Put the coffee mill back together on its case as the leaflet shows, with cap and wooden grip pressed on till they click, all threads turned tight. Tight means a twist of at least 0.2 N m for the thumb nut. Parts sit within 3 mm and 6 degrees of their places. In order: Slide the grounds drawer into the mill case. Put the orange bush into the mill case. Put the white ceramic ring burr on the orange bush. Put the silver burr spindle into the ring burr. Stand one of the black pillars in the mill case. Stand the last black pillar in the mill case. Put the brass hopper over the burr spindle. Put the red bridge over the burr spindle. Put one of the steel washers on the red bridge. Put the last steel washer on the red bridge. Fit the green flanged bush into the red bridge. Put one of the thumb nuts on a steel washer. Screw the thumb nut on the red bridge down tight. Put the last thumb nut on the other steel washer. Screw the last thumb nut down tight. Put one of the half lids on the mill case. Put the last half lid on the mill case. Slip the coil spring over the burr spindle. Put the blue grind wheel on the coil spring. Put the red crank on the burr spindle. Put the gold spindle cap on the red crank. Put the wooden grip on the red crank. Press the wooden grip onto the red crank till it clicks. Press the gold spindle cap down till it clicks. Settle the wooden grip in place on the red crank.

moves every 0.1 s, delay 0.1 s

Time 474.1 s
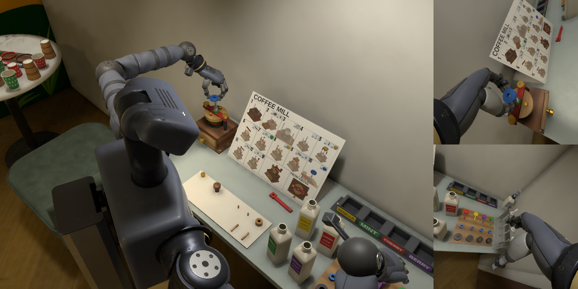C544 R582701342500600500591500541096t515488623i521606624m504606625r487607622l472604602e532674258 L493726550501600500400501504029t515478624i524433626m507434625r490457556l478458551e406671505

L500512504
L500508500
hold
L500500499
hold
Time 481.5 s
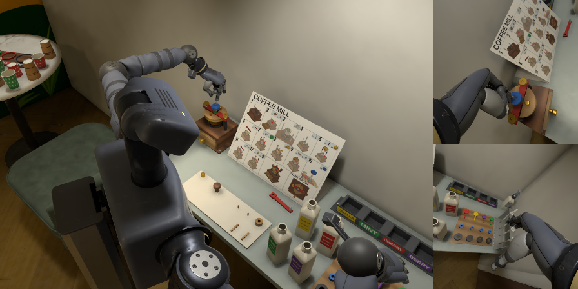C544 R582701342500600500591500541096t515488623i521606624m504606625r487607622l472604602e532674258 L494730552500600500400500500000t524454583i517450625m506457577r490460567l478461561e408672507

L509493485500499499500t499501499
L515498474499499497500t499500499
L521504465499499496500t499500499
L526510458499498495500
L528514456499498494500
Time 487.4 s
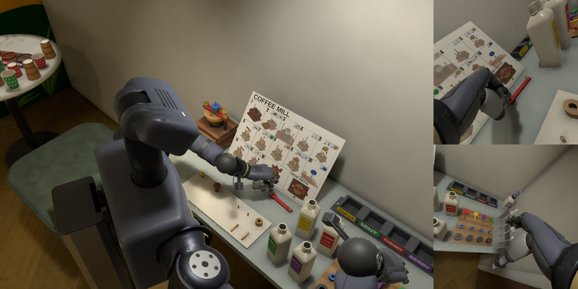C544 R582701342500600500591500541096t515488623i521606624m504606625r487607622l472604602e532674258 L545773463534594497407533481000t521456580i518452625m506456575r490460566l478461559e440713503

L516512512500482499500
L515512511500484500500
L512513509500489500500
L508513507501495500500
L504512504501498500500
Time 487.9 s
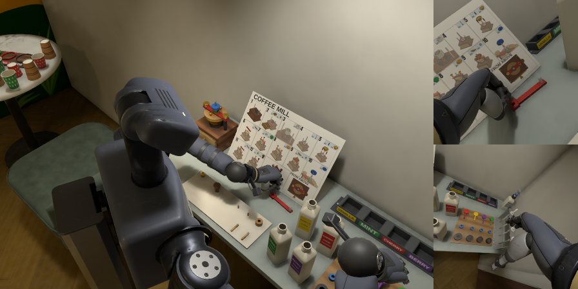C544 R582701342500600500591500541096t515488623i521606624m504606625r487607622l472604602e532674258 L552779469534594506416533457000t521456580i518452625m506456575r490460566l478461559e447722497

L502509501
L501506500
L500504500
hold
hold
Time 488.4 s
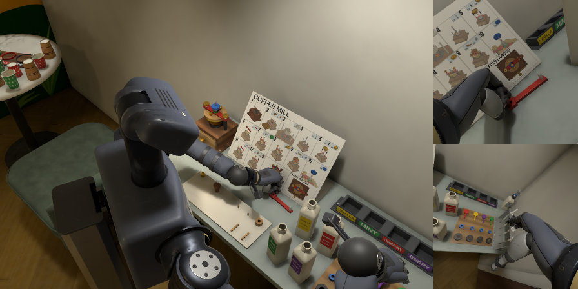C544 R582701342500600500591500541096t515488623i521606624m504606625r487607622l472604602e532674259 L553783470534594507416533457000t521456580i518452625m506456575r490460566l478461559e448725495

hold
L498500499
L496500497
L494500495
L493499493
L492500492
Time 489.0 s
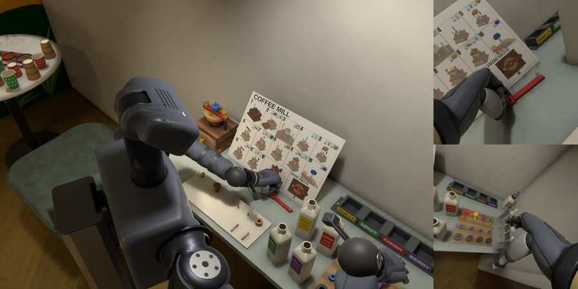C544 R582701342500600500591500541096t515488623i521606624m504606625r487607622l472604602e532674259 L551783468534594507416533457000t521456580i518452625m506456575r490460566l478461559e447725494

L492500492
L492500493
L494500494
L497499497
L499496499
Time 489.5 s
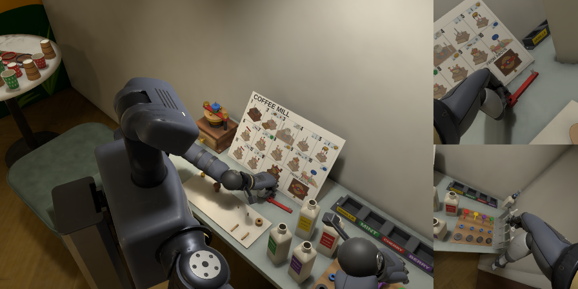C544 R582701342500600500591500541096t515488623i521606624m504606625r487607622l472604602e532674259 L547783464534594507416533457000t521456580i518452625m506456575r490460566l478461559e444726494

L500487501e502492506
L501480501
L501477500
L500479500
L499488500
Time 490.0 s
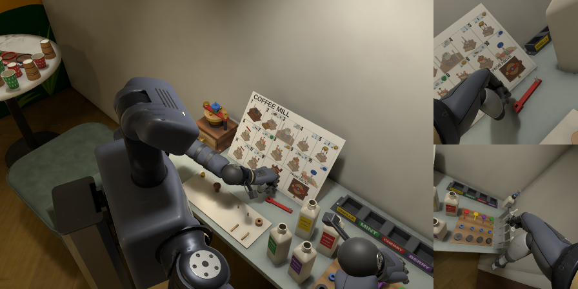C544 R582701342500600500591500541096t515488623i521606624m504606625r487607622l472604602e532674258 L548774465534594507416533457000t521456580i518452625m506456575r490460566l478461559e445723496

L500496500
hold
hold
hold
L500497500
L500495500
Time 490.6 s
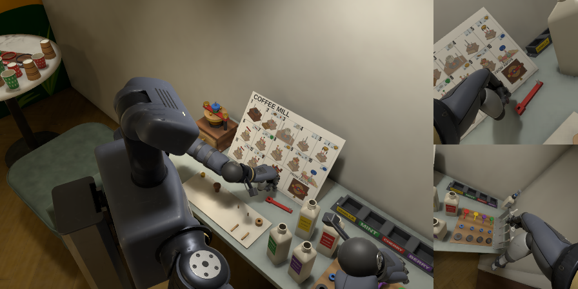C544 R582701342500600500591500541096t515488623i521606624m504606625r487607622l472604602e532674258 L548772465534594507416533457000t521456580i518452625m506456575r490460566l478461559e445722497

L500494500
L500494500
hold
hold
hold
